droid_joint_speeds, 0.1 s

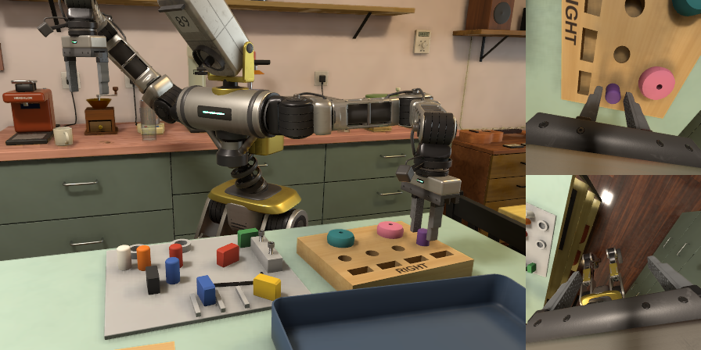R joints 154 38 -120 97 138 -99 50, 358 -185 324, 0 0 -100, 0 -100 0, 110. L joints 84 130 -84 110 -85 89 -53, 141 578 66, 1 0 -100, -55 -83 0, 37. Torso joints 360. Base. Camera 1003 766 408, -80 -54 -27, -56 83 1

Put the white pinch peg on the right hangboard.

[0.00, -0.01, 0.00, -0.03, 0.01, -0.02, -0.01, 0.00, -0.02, -0.05, 0.31, 0.13, 0.12, 0.26, 0.21, 0.67, -0.007, 0.000, 0.000, 0.00]
